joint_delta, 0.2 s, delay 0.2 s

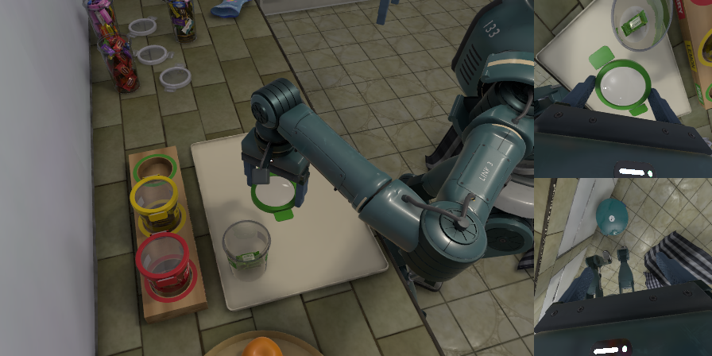R joints 109 52 -90 120 -72 97 -111, 371 -190 194, 0 0 -100, 0 -100 0, 110. L joints 103 87 -92 106 -86 101 -71, 369 456 145, 0 0 -100, 100 -2 0, 92. Torso joints 372. Base. Camera 146 897 772, 31 -56 -77, -88 -48 0

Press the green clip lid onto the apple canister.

L481510518350465508337490 B500500500
